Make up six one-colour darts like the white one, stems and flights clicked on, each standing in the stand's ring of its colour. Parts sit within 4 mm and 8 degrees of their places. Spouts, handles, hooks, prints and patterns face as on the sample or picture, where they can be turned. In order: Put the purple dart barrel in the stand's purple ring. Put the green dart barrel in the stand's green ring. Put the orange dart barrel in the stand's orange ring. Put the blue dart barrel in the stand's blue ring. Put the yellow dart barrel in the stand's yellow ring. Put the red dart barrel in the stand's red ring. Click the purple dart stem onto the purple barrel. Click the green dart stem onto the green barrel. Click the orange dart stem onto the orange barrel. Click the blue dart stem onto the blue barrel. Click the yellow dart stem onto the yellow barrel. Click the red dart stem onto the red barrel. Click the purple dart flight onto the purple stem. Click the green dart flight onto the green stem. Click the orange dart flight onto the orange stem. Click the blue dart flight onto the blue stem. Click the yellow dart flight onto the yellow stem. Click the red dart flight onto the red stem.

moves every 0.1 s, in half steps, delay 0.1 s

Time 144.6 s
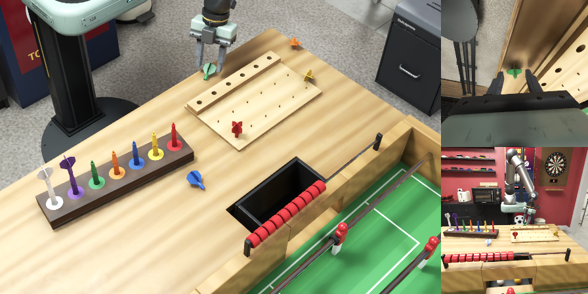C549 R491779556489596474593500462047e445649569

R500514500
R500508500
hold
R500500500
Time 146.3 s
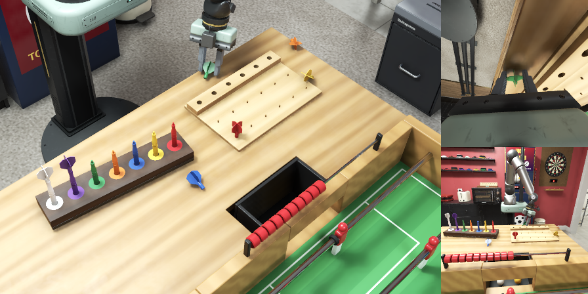C549 R491781556489596474593500463033e447650569

R471434455500474521500
R456428436502464531500
R445430421504454541500
R440436411507448546500e462494479
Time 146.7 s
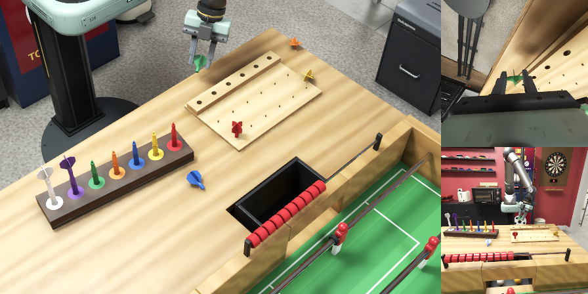C549 R483766545478593471597518485033e437645569

R436444407510444549500e468500476
R436450404514444550500e476506476
R436456404515446552500e482510475
R436462404520446550500
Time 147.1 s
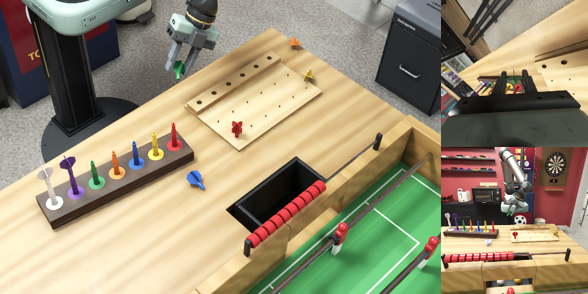C549 R471755527461585466585548521033e430644564

R436466404524446551500
R437470403528448550500
R437472403532450548500
R435474401535450545500
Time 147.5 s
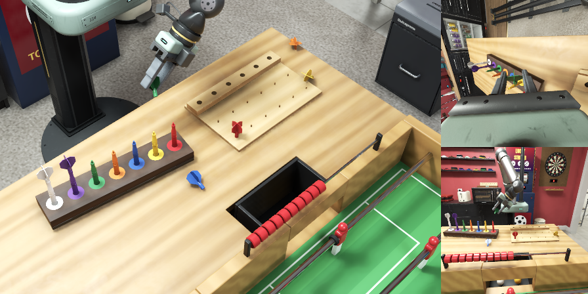C549 R456746502443572461540566563033e426647558

R437480400538450545500
R437484400542450540500
R438488401546450536500
R438492401548450533500e460526464
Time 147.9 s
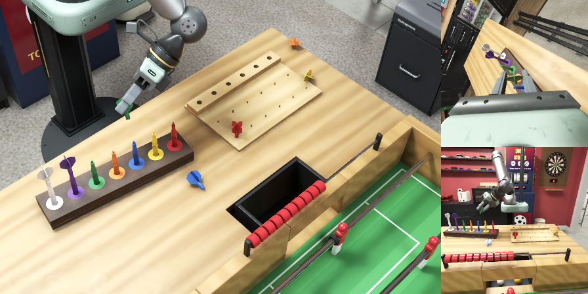C549 R442742480436565459492548587033e421652551

R441500407547450532500e461532462
R448506418543454528500
R461510435537462522500
R478518459523474516500
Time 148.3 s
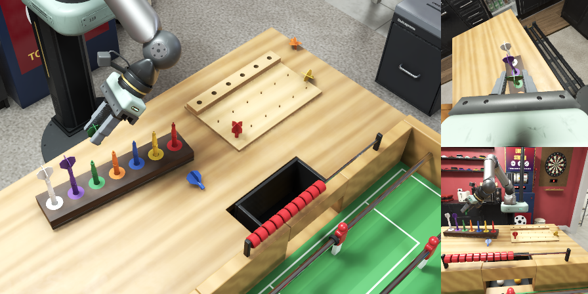C549 R430742461436565458454512588033e414658543

R488524481513486509500
R495516493
hold
hold
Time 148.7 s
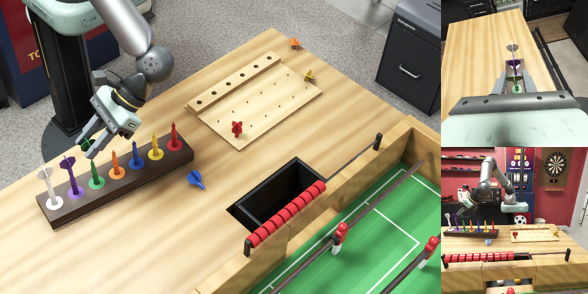C549 R427746457436565458446501584033e413663539

hold
R501506501
R503512503
R504512501
R501510501
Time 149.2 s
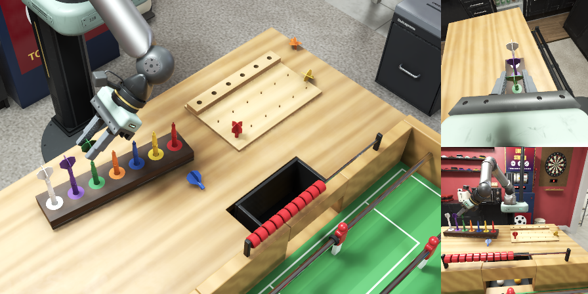C549 R428747457436565458446501584033e413663539

R500508500
R499506499
R497506497
R496506499
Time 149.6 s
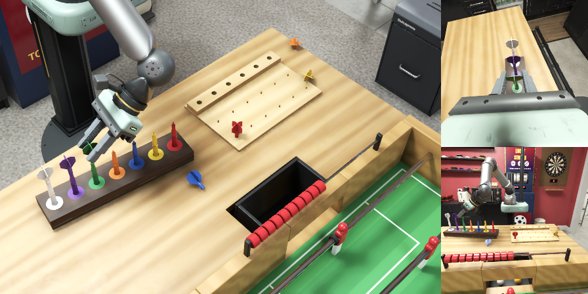C549 R428749457436565458446501584033e413664539

R497506500
R500506500
R501508501
R501510501
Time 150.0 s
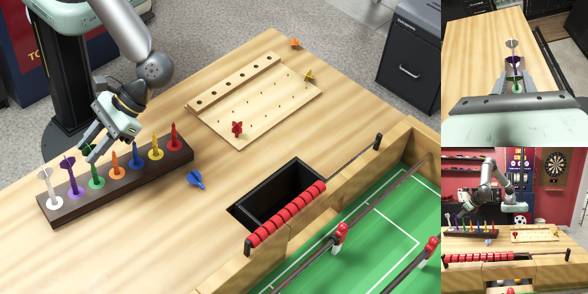C549 R427750457436564458446501584033e413665538

hold
R500510500
hold
hold
R500518500
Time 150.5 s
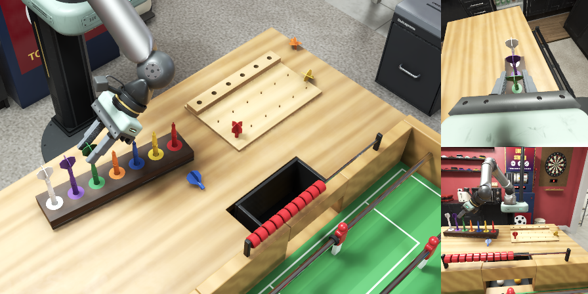C549 R427750457436564458446501584033e414665538

R500526500
R500530500
R501534501
R500528500
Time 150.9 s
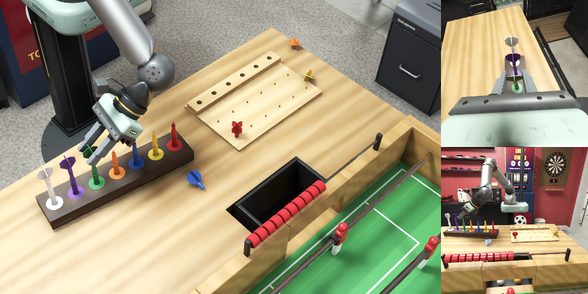C549 R427752457435563458446502584033e414666538

hold
hold
R500516500
R500508500
R497504500503498497500
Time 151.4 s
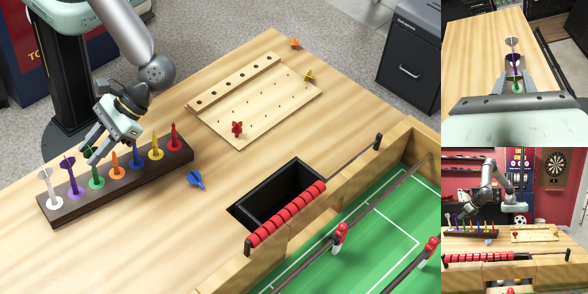C549 R428752457435563458446502584033e414666538

R500502500501498499510
R500500500501500499507
R503496500
R506484503500500500500
